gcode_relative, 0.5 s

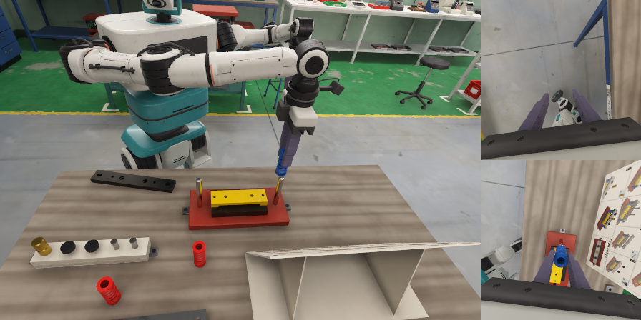R 549 56 219, -1 0 -100, 81 -59 0, 31. L 270 421 176, 0 0 -100, 81 -59 0, 60. Base. Camera 826 -398 643, -53 54 -66, 67 74 7

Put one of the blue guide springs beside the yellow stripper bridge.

T1 G91 G1 X0.1 Y3.9 Z-7.3 A0.0 B0.0 C0.0 S20.7
